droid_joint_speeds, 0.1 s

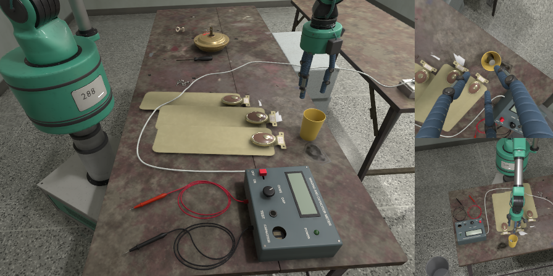R joints -17 42 18 64 0 54 90, 903 261 203, 5 1 -100, 96 28 6, 70. Torso joints 146. Camera 963 -513 663, -36 63 -69, 88 48 -3

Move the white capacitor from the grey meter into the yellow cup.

done
